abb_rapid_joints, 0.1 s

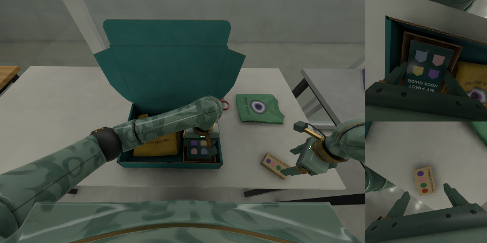R joints 26 96 -55 135 85 -66 17, 278 -375 82, 7 7 -99, 75 -66 1, 86. L joints 52 0 -72 93 93 -132 -52, 360 -65 53, -1 0 -100, 0 100 0, 90. Torso joints 343. Base. Head 0 57. Camera 134 0 565, 54 0 -84, 0 -100 0
T_ROB_R: MoveAbsJ [26.4,95.8,-55.0,135.3,84.9,-65.8,16.8], vmax, fine, tool0;
T_ROB_R: g_MoveTo 85.9;
T_ROB_L: MoveAbsJ [51.7,-0.5,-72.1,92.6,92.9,-132.3,-52.3], vmax, fine, tool0;
T_ROB_L: g_MoveTo 89.6;
Set_torso [342.7];
Set_base [0.0,0.0,0.0];
Set_head [0.0,57.3];

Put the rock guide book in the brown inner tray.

T_ROB_L: MoveAbsJ [51.1,-0.6,-72.1,92.0,91.5,-131.4,-53.4], vmax, fine, tool0;
T_ROB_L: g_MoveTo 85.1;
Set_head [0.0,57.2];
